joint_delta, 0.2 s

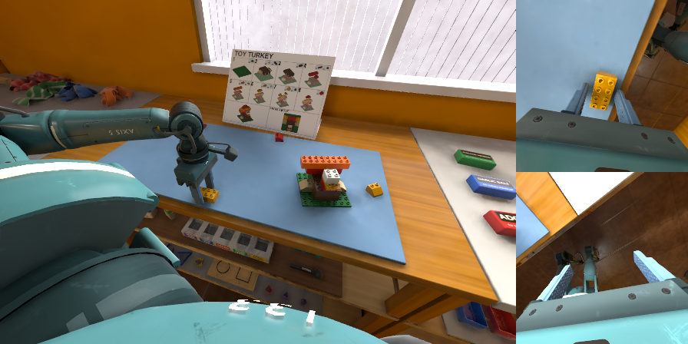R joints -9 130 33 103 -47 97 -149, 359 -319 300, 0 0 -100, 0 -100 0, 110. L joints 84 96 -89 131 -93 86 -34, 292 386 28, 0 0 -100, -93 -36 0, 48. Torso joints 261. Base. Head 38 41. Camera 96 52 416, 59 46 -66, 61 -79 0

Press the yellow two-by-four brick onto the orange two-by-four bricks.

L500498500496505502497460 B500500500 E500500
